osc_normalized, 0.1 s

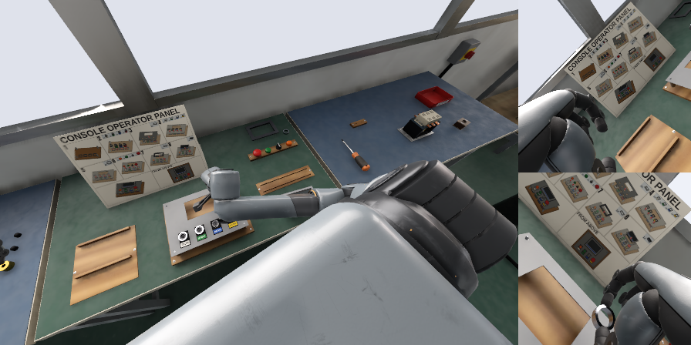R 460 -73 106, 2 -1 -100, 100 4 2, 13, tips 17 25 108, 26 66 109, 6 45 65, -13 42 58. L 419 393 291, 0 0 -100, -91 42 0, 19, tips 18 -21 108, 26 -70 109, 6 -44 75, -13 -40 67. Base. Head -33 57. Camera 109 -38 715, 45 -29 -84, -54 -84 0

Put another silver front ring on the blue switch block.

[-0.135, 0.071, -0.015, -0.005, -0.003, -0.012, 1.00, 0.000, 0.000, 0.000, 0.000, 0.000, 0.000, 0.000, 0.000, 0.000, 0.000, 0.000, 0.000, 0.000, 0.000, 0.000, 0.000, 0.000, 0.000, 0.59, 0.000, 0.000, 0.000, 0.000, 0.000, 0.000, 0.000, 0.000, 0.000, 0.000, 0.000, 0.000, 0.000, 0.000, 0.000, 0.000, 0.000]
